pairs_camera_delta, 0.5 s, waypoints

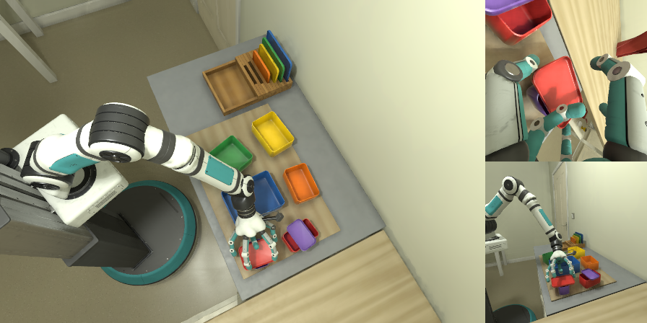R 47 298 981, 22 89 39, -83 38 -40, 134, tips 0 -76 147, 68 -22 147, 42 58 147, -45 63 147, 17 6 113. Base. Camera 1104, 2 -35 -94

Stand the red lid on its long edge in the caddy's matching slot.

position x=+0 y=+0 z=+0 rotation rx=+0.0 ry=+0.0 rz=+0.0 grip=-23 thumb thumb_x=+0 thumb_y=+9 thumb_z=+0 index index_x=-1 index_y=+0 index_z=+1 middle middle_x=+0 middle_y=+0 middle_z=+0 ring ring_x=+5 ring_y=-8 ring_z=+1 little little_x=+0 little_y=+0 little_z=+1 | base forward=+0 left=+0 turn_left=+0.0
